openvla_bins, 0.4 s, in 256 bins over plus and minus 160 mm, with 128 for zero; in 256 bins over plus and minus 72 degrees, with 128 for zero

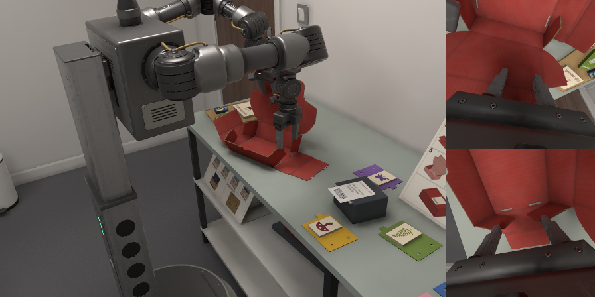R 235 -30 1501, 7 88 47, 71 -37 59, 79. L 182 -221 1615, 28 72 64, -70 -30 65, 50. Base. Camera 809, -8 -87 -48

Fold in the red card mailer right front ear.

127 129 131 128 128 128 150 128 128 128 128 128 128 116 128 128 128
